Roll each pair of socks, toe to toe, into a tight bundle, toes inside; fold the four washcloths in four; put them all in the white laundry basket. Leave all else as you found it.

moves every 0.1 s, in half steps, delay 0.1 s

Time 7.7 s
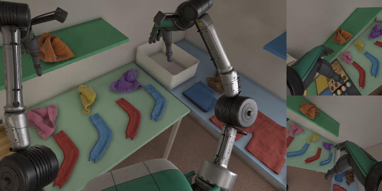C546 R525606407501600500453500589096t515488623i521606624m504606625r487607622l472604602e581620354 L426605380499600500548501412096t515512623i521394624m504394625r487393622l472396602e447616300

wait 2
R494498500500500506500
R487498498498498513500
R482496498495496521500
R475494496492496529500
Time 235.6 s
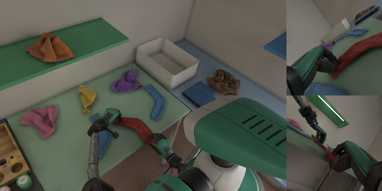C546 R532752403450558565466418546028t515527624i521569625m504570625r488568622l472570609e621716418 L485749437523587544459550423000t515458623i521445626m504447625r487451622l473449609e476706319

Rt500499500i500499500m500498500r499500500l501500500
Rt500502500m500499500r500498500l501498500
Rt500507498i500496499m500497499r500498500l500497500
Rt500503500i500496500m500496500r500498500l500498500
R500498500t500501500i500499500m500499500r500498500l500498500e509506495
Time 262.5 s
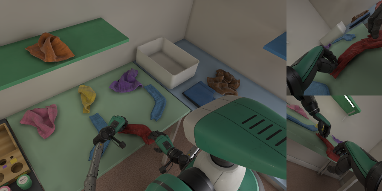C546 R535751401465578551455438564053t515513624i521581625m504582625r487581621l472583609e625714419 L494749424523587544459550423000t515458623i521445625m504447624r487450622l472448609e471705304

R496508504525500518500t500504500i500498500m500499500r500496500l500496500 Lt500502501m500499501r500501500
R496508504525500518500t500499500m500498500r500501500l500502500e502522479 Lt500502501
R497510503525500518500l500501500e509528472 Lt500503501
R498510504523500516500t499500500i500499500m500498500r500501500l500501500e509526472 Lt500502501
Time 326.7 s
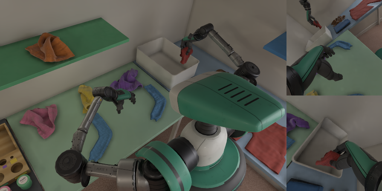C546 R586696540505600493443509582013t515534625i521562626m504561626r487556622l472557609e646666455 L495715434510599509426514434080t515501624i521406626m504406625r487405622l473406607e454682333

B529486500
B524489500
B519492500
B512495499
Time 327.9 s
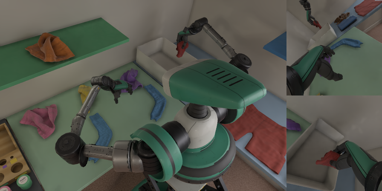C546 R583696555505600493443509582013t515534625i521562626m504561626r487556622l472557609e642666472 L491715449510599509426514434080t515501624i521406626m504406625r487405622l473406607e450682350

hold
hold
hold
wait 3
R498524507500498500500
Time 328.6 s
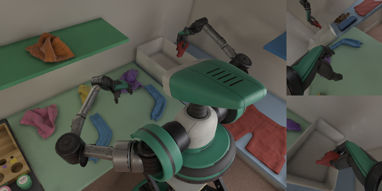C546 R583695555505600493443509582013t515534625i521562626m504561626r487556622l472557609e642666472 L491715449510599509426514434080t515501624i521406626m504406625r487405622l473406607e450682350

R497550514501496501500t500502500i500497500m500497500r501503500l500504500
R495564518t501502499i500496499m500496499r501504499
R498562518501498501500t501504499m500496499r500502499l500502500
R497560517501496501500t501508498m500498499r500496500l500496500
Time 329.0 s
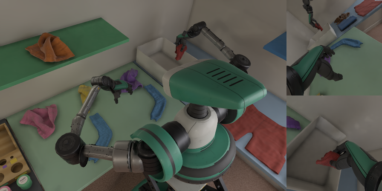C546 R582704557505600494442508581012t514533625i521560626m504560626r488558622l472560609e641668473 L491715449510599509426514434080t515501624i521406626m504406625r487405622l473406607e450682350

R497558514t501513497i499495499m500497499
R498560510503498503500t502517495i499492498m501496498
R500560508t502517495
R503560506504500502500t502515495r500498499l500499500
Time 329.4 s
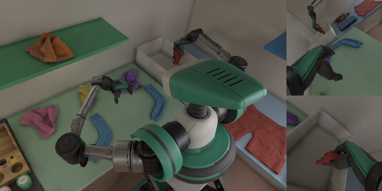C546 R581717560504600495440507579009t515536625i521560626m504560626r488555622l472556609e639671473 L491715449510599509426514435080t515501624i521406626m504406625r487405622l473406607e450682350

R500558503t501508498i500496499m500497499
R501554501503500503500t501507498
R501548499
R506540495t501504499i500497499m500498499
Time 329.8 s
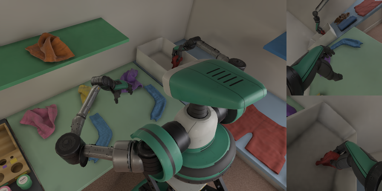C546 R581730561503600496439504579009t515535625i521560626m504560626r487554622l472555609e639674473 L491715449510599509426514434080t515501624i521406626m504406625r487405622l473406607e450682350

R507532493
R509524489501502501500
R509516486t500506498m500497499
R513514485499500499500t500507498i499496499
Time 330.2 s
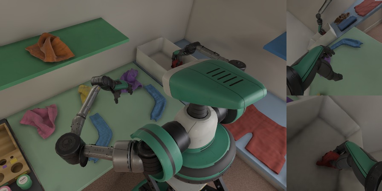C546 R583738560502600497440503580011t515534625i521560626m504560626r487554622l472555609e641676472 L491715449510599509426514434080t515501624i521406626m504406625r487405622l473406607e450682350

R513514485496500496500
R512512486496500496500t501509498i500495499m500497499
R510512485494500497500
R512512483493500496500
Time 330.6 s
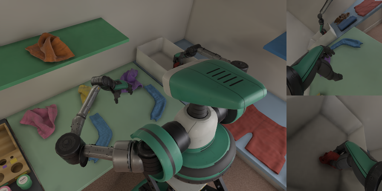C546 R585741557504600496440506580010t515535625i521560626m504560626r487554622l472555609e643675471 L491715449510599509426514434080t515501624i521406626m504406625r487405622l473406607e450682350

R513510485493500496500t501508498l500499500
R512508486493500496500t501507498i499496499r500498500
R512508486492500494500t501506498i499497499
R512508486492500494500
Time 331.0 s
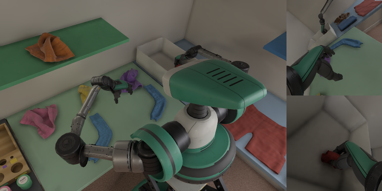C546 R588743553507599491440512579010t515535625i522560626m504560626r487554622l472555609e644675470 L491715449510599509426514435080t515501624i521406626m504406625r487405622l473406607e450682350

R513508485492500494500t500506499
R513510485490500493500t500506499
R512508486490500493500
R506506492
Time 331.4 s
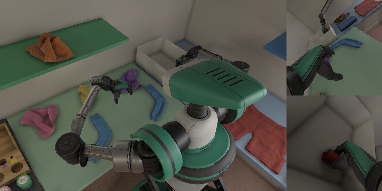C546 R591745550512598484441520578010t515534626i521560626m504559626r487553622l472554609e644675470 L491715449510599509426514435080t515501624i521406626m504406625r487405622l473406607e450682350

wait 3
Rt500506498
hold
hold
R500502500499500499500m500499500
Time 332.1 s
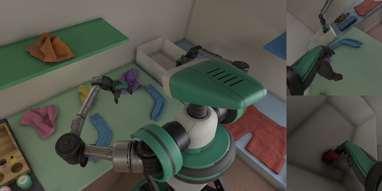C546 R592745549513597482441522578010t515533625i521560626m504558625r487553622l472554609e644675470 L491715449510599509426514435080t515501624i521406626m504406625r487405622l473406607e450682350

R499502501497500497500t500505499i500498499r500501500l500501500
R497502503494500497500t500502499i500500499m500501500r500505500l500505500e485496511
R496502504t500501499r500507500
R497500506497500497500t500496499i500505500m500506500r500511500l500508500
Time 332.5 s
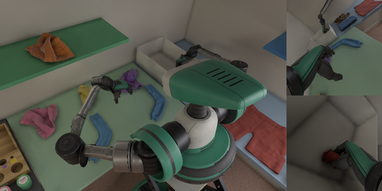C546 R591745549515597480442525577012t515533625i521560625m504559625r487556622l472557609e643675471 L491715449510599509426514435080t515501624i521406626m504406625r487405622l473406607e450682350

R496500504496498496500t501500499i500502500m500503500r500505500
R496500504t501495499i500508500m500509500r500507500l500507500
R496500504496500498500t501498499i500505500m500505500r500502500
R498500504494500497500t500492499i500510500m500510500r500507500l500508500
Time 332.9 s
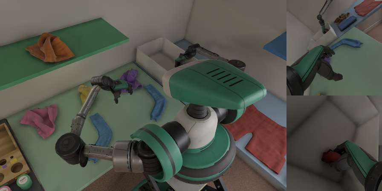C546 R591745550517596478442528576020t515529624i521564625m504564624r487564622l472565610e640675473 L491715449510599510426514435080t515501624i521406626m504406625r487405622l473406607e450682350

R498500504t500497500i500507501m500507501r500503500l500505500
R497502503t500495501i500510501m501511501r500506500l500507500
R497502503t500497501i500509500m501510501r500505500l500505500
R497502503503500500500t500495501i500511500m501511501r500506500l500505500
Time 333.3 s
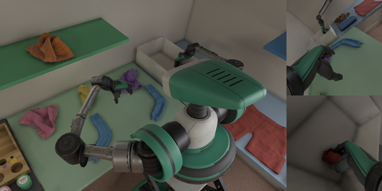C546 R590745551518595476442530576033t515523624i521571625m504572625r487570622l472573610e638676474 L491715449510599510426514435080t515501624i521406626m504406625r487405622l473406607e450682350

R498502504504500502500t500497500m500508501
Rt500495500i500509500m500508501r500504500l500504500
R500504503501500501500m500507501r500503500l500504500
R497504503501500501500t500495500i500508500m500508501r500505500l500505500
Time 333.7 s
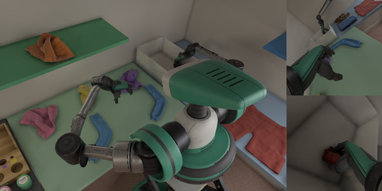C546 R590744552517596478442528576046t515518625i521580625m505580625r487576622l472578610e638676473 L491715449510599510426514435080t515501624i521406626m504406625r487405622l473406607e450682350

R497504503501500501500i500507500m499507500l500504500
R499504501501500501500t500495500i500508500m499508500r500505500l501504500
R500504503501500501500m499507500l501504500
R500504503501500501500t500495500i500506500m500507501r500504500l500504500
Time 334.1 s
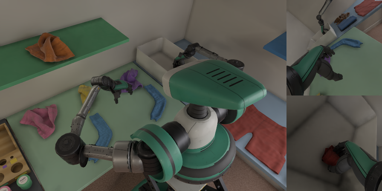C546 R589744552516597480441526577057t515513625i521586625m504585625r487581622l472583610e638676473 L491715449510599510426514435080t515501624i521406626m504406625r487405622l473406607e450682350

R499504501501500501500t500496500i500505500m500507501r500504500l500504500
R499504501503500503500t500495500i500506500m500507501r500505500l500504499
R499504501503500503500t500495500m500507500r500504500l500503499
R500504500503500503500t500495500i501505500m500507500r500504500l500503499
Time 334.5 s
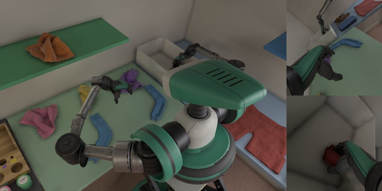C546 R589744553514597482441523577068t515508625i521591625m504591625r487587622l473588610e639676473 L491715449510599510426514435080t515501624i521406626m504406625r487405622l473406607e450682350

Rt500495500i501505500m500508500r500505500l499506498
R500504500503502500500t500496500i501505500m500507500r500505500l499507498
R499504501504500502500t500495500i500506500m500507500r500505500l500506498
R500504500503500503500t500496500m500506500r500504500
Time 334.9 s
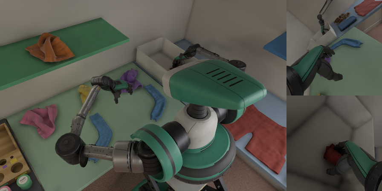C546 R589744553512598485441520578079t515502625i521597625m504597625r487592622l472593608e641675472 L491715449510599510426514435080t515501624i521406626m504406625r487405622l473406607e450682350

R500502500503500503500t500495500i500505499m500507500r500505500l500504498
R501502501503500503500t500496500i500504499
R501502501503500503500t500495500i500505499m500506500r500505500l500505498
R500502500503500503500
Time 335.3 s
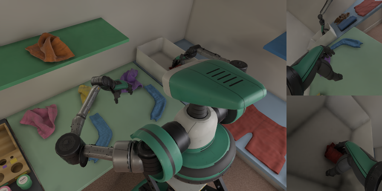C546 R589744553510599487440516579091t515496625i521602624m504603625r487598622l473595607e642675471 L491715449510599509426514435080t515501624i521406626m504406625r487405622l473406607e450682350

hold
R500502500501500501500i500500501m500501500
Ri500498501m500499500
Ri500497501m500498500
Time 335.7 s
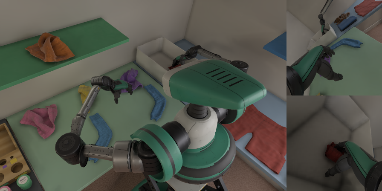C546 R588744553508599489440514579096t514494625i521605624m504605625r487601622l473599605e643675471 L491715449510599509426514435080t515501624i521406626m504406625r487405622l473406607e450682350

Ri500497501m500497501
R500500500i500497501m500497501
Rm500497501
Rm500497500
Ri500498500m500497500
hold
Rm500498500
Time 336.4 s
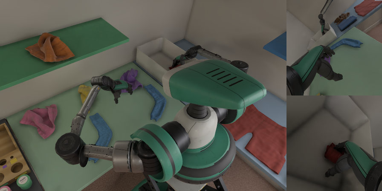C546 R588744554508599489440513579092t514494625i521600626m504601625r487601622l473599605e643675471 L491715449510599509426514434080t515501624i521406626m504406625r487405622l473406607e450682350

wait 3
R501502499499500499500t501502500i500498500m500498500r500498500l499500500
R503502494t501503500r500494500l500497502
R504500493t500500499m500498500r500499500l500499501
R506500495499500499500t500503499i500496500m500495500r500496500l500498501
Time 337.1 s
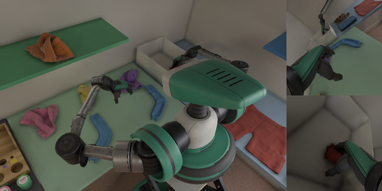C546 R589744553509599489440514579087t515496625i521598625m504599625r487597622l472597606e643675471 L491715449510599509426514435080t515501624i521406626m504406625r487405622l473406607e450682350

R504502496t500501500i500499500m500499500r500496500l500497501
R504502496497500497500t500507501i500496500m500497500r500494500l500496502
R504502496t500503500i500498500m500497500r500499500l500499500
R503502494t500502500i500499500m500499500r500498500l500499501
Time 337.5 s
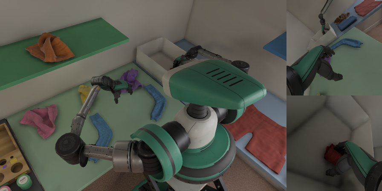C546 R590744552510599488440516579081t515500625i521595625m504596625r487592622l472593608e644674470 L491715449510599509426514435080t515501624i521406626m504406625r487405622l473406607e450682350

R504502493497502500500t500506500i500497500m500498500r500497500l500498501
Rt500503500i500495500m500495501r500496500l500497501
R504502496499500499500t500504500r500497500l500497501
R503502494t500503499i500495500m500494500r500496500l500497501
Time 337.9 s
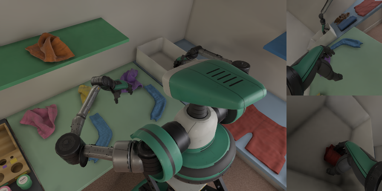C546 R590744551510599487441516579072t515504625i521591625m504592625r487589622l473590609e645674470 L491715449510599509426514435080t515501624i521406626m504406625r487405622l473406607e450682350

R504502493497500497500t500503500i500495500m500495500
R506500495t500501500i500498500m500499500r500497500l500497500
R503494497i500499500m500499500r500501500l500501500
R501488499t500499500i500501500m500501500r500502500l500503499
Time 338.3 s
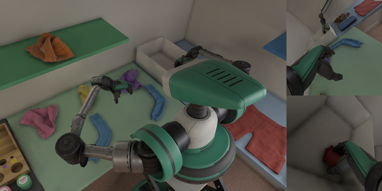C546 R591744550511598486441518579065t515507624i521587625m504588625r487586622l473587609e645674469 L491715449510599509426514435080t515501624i521406626m504406625r487405622l473406607e450682350

R501484499501500501500l500501500
R501482499t500498500i500502500m500502500r500503500l500501499
R500480500
R500478500501500501500t500497500i500502500m500502500r500503500l499505498
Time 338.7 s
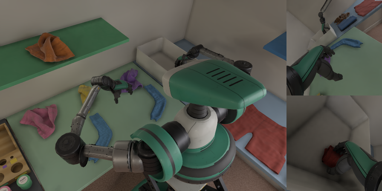C546 R592741550511599487441517579068t515506624i521589625m504589625r487589622l473588610e647673469 L491715449510599509426514435080t515501624i521406626m504406625r487405622l473406607e450682350

R499470499503500503500
R497462500503500503500t500498500i500502500m500502500r500502500l499505498
R496456501503500503500
R496456501503500503500t500498500i500502500m500502500r500502500l500505498
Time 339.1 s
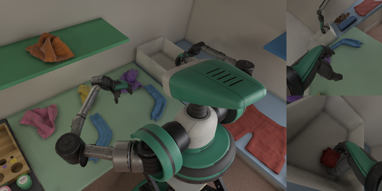C546 R591734550509599489441514579072t515503625i521591625m504591625r487591622l473589609e648672468 L491715449510599509426514435080t515501624i521406626m504406625r487405622l473406607e450682350

R497456500504500502500
R496454498504500502500t500498500i500502500m500502500l499505498
R490448495503496503500
R483440491503494503500t500498500r500501500l499505498
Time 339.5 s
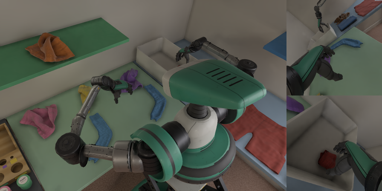C546 R590724550507599491440511579076t515501625i521593625m504593625r487593622l473590609e650670467 L491715449510599509426514435080t515501624i521406626m504406625r487405622l473406607e450682350

R481436491503494503500t500499500
R481436491501494501500t500499500i500501500m500501500r500502500l499505498
R481436491501494501500
R483440491501494501500
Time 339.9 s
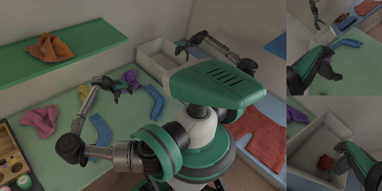C546 R586711548506600493436509577078t515500624i521593625m504594625r487594622l473593608e650668467 L491715449510599509426514435080t515501624i521406626m504406625r487405622l473406607e450682350

R489462494501496501500
hold
hold
R500500500
B500500499
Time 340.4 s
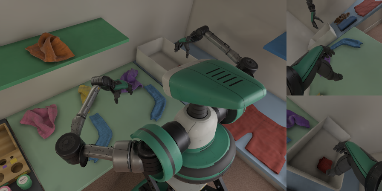C546 R584704547505600494435507575079t515500624i521594625m504594625r487595622l473593608e649667467 L491715449510599509426514435080t515501624i521406626m504406625r487405622l473406607e450682350

B496500490
B490499473
B483498455
B479498444
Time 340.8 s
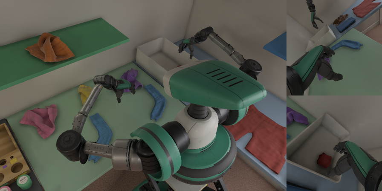C546 R594705545505600494439508579079t515500624i521594625m504594625r487595622l473593608e654667463 L497716452511599509422514438080t515501624i521406626m504406625r487405622l473406607e451682353

B477498441
B479498446
B485498458
B492499476
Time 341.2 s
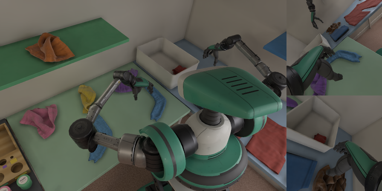C546 R632704531503600494453507588079t515500624i521594625m504594625r487595622l473593608e676667441 L520715455512599507413514452080t515501624i521406626m504406625r487405622l473406607e457682367

hold
hold
hold
hold
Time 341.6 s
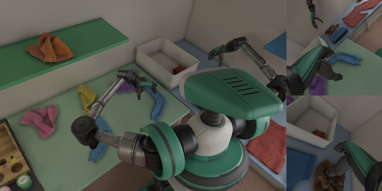C546 R636705529503600493455508589079t515500624i521594625m504594625r487595622l473593608e681667435 L523716456512599507412514454080t515501624i521406626m504406625r487405622l473406607e459682370

hold
hold
hold
hold
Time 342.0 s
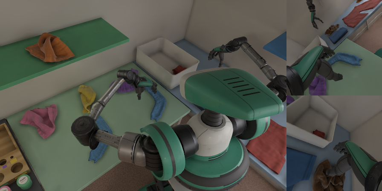C546 R637704529503600493455507589079t515500624i521594625m504594625r487595622l473593608e681667435 L523715456512599507412514454080t515501624i521406626m504406625r487405622l473406607e459682370

R470500473501492501500t500499500i500501500m500501500 L504502513500498500500i500499500l500498499
R438502445501484501500r500501500l500503499 L508504526499496501500t500501500m500499500r500499500l500497499
R427502434501482501500t500499500i500501500 L509504530
R427504434503482503500t500499500i500501500m500501500l500503499 L509504530500496503500t500501500i500499500m500499500r500499500l499497499
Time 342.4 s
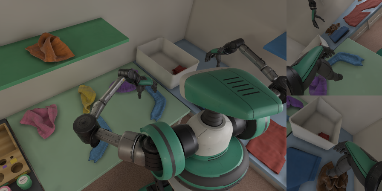C546 R628705521503600495448506585081t515499624i521595625m504595625r487595622l473594607e683667433 L524716460512599506413513453081t515501624i521405626m504405625r487405622l473405607e460682373

R426504435503482503500 L509506530500496503500m500499500r500499500
R426502435501482501500t500499500i500501500m500501500r501501500l500501499 L509506530500496503500t500501500i500499500m500499500r500499500
R427502437501482501500m500501500 L509506530500496503500
R427504437501482504500t500499500i500501500m500501500r500501500l500502499 L509504530499496501500t500501500i500499500m500499500r500499500l500499500
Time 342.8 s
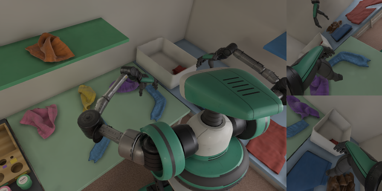C546 R613705508503600497437504578083t515498624i521596625m504596625r487596622l473595607e685666430 L526717466510599506414511451083t515502624i521404626m504404625r487404622l472403606e463682379

R426504435501482504500 L509504530499496501500
R427504437503482503500t500499500i500501500m500501500r500501500 L509506530500496503500t500501500i500499500m500499500r500499500
R427506437501482501500 L509506530500496503500m500499500l500498499
R429510438500482503500 L510508531500496503500
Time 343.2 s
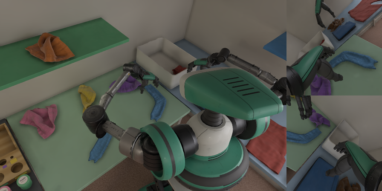C546 R597706494501600500427501569085t515496624i521597625m504597625r487597622l473596606e685667430 L527719473508600505415510448085t515504624i521403626m504403625r487403622l472404607e467682384

R430514442500482503500 L510510534500496503500
R431520447500484500500 L510512534499496501500
R432526448500484500500e475512532 L513514534499494501500
R434530450500484500500 L513514534500494503500
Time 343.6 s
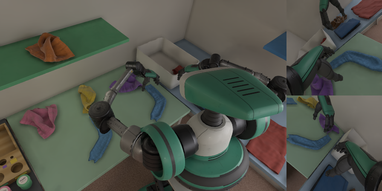C546 R582710481501600500419501559085t515496624i521597625m504597625r488597622l473596606e681669436 L529721480507600504417508445086t515504624i521403626m504403625r487403622l473403606e472682390

R434528450500484500500 L513514534500496503500
R434530450499484501500 L514516536500496503500
R432530451500484503500 L514516536500494503500
R434530452501484501500 L511516536500494503500
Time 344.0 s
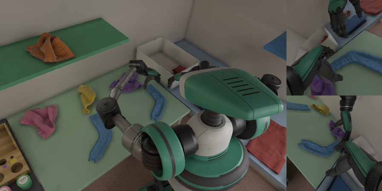C546 R567717470500600500413500549085t515496624i521597625m504597625r488597622l473596606e673673443 L532725488505600503419505442086t515504624i521403626m504403625r487403622l473403606e479682396

R435532451500484500500 L511518536500496503500
R437540453500486500500e448526532 L513522534500496503500
R438550457500488500500 L513532532497496503500
R439558458500492500500 L510540529498496504500
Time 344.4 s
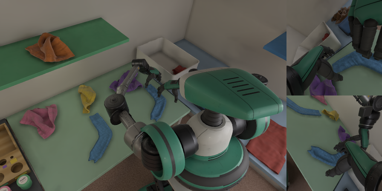C546 R553725460500600500408500539085t515496624i521597625m504597625r488597622l473596606e663679450 L535729496503600502421503439086t515504624i521403626m504403625r487403622l473403606e487682402

R442568458500492500500 L510546529498498504500
R446566463501494501500 L510546526498498504500
R468542478 L508530514
R490514493
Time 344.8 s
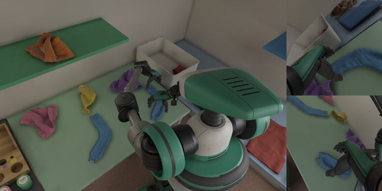C546 R542739452501600500406501534085t515496624i521597625m504597625r488597622l473596606e650688454 L537739501500600499422500438086t515504624i521403626m504403625r487403622l473403606e498683407

hold
R501498499500498500500
hold
hold
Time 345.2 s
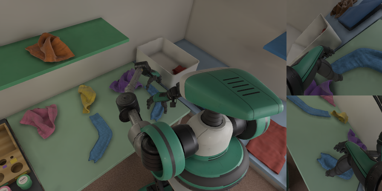C546 R541739451500600500406500533085t515496624i521597625m504597625r488597622l473596606e649690454 L537739501500600500422500438086t515504624i521403626m504403625r487403622l473403606e499684408

hold
hold
L500498500
hold
L500498500
L500498500
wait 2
R500516500 L500514500
